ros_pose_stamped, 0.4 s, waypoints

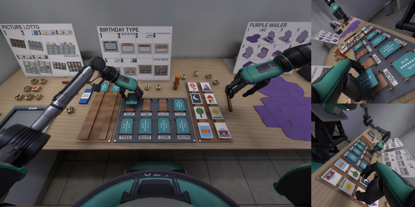R 397 -333 169, 1 0 -100, 0 100 0, 44, tips 15 17 124, 24 76 125, 6 77 125, -10 40 67, -21 39 59. L 466 124 56, 0 0 -100, 0 100 0, 52, tips 15 -11 124, 24 -79 125, 7 -78 125, -10 -42 58, -22 -41 53. Base. Head 0 48. Camera 127 0 493, 57 0 -82, 0 -100 0
right_pose: {position: {x: 0.3970, y: -0.3334, z: 0.1694}, orientation: {x: 0.002, y: 1.000, z: 0.000, w: 0.005}}
right_gripper: {position: 0.0444}
right_thumb: {thumb_x: 0.0151, thumb_y: 0.0170, thumb_z: 0.1244}
right_index: {index_x: 0.0237, index_y: 0.0762, index_z: 0.1253}
right_middle: {middle_x: 0.0064, middle_y: 0.0766, middle_z: 0.1251}
right_ring: {ring_x: -0.0100, ring_y: 0.0402, ring_z: 0.0665}
right_little: {little_x: -0.0213, little_y: 0.0393, little_z: 0.0592}
left_pose: {position: {x: 0.4663, y: 0.1240, z: 0.0558}, orientation: {x: 0.002, y: -1.000, z: 0.000, w: 0.000}}
left_gripper: {position: 0.0523}
left_thumb: {thumb_x: 0.0153, thumb_y: -0.0110, thumb_z: 0.1245}
left_index: {index_x: 0.0238, index_y: -0.0785, index_z: 0.1253}
left_middle: {middle_x: 0.0066, middle_y: -0.0781, middle_z: 0.1255}
left_ring: {ring_x: -0.0100, ring_y: -0.0418, ring_z: 0.0579}
left_little: {little_x: -0.0218, little_y: -0.0410, little_z: 0.0530}
base: {forward: 0.0000, left: 0.0000, turn_left: 0.000}
head: {pan: 0.001, tilt: 0.846}

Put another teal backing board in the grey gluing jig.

right_pose: {position: {x: 0.3970, y: -0.3334, z: 0.1693}, orientation: {x: 0.002, y: 1.000, z: 0.000, w: 0.005}}
right_gripper: {position: 0.0435}
right_thumb: {thumb_x: 0.0151, thumb_y: 0.0176, thumb_z: 0.1249}
right_index: {index_x: 0.0237, index_y: 0.0763, index_z: 0.1252}
right_middle: {middle_x: 0.0064, middle_y: 0.0766, middle_z: 0.1248}
right_ring: {ring_x: -0.0101, ring_y: 0.0410, ring_z: 0.0660}
right_little: {little_x: -0.0210, little_y: 0.0394, little_z: 0.0592}
left_pose: {position: {x: 0.4514, y: -0.0018, z: 0.0560}, orientation: {x: 0.002, y: -1.000, z: 0.002, w: -0.001}}
left_gripper: {position: 0.0384}
left_thumb: {thumb_x: 0.0158, thumb_y: -0.0174, thumb_z: 0.1237}
left_index: {index_x: 0.0236, index_y: -0.0757, index_z: 0.1247}
left_middle: {middle_x: 0.0065, middle_y: -0.0735, middle_z: 0.1246}
left_ring: {ring_x: -0.0101, ring_y: -0.0420, ring_z: 0.0576}
left_little: {little_x: -0.0215, little_y: -0.0410, little_z: 0.0531}
base: {forward: -0.0001, left: 0.0000, turn_left: 0.000}
head: {pan: 0.001, tilt: 0.844}
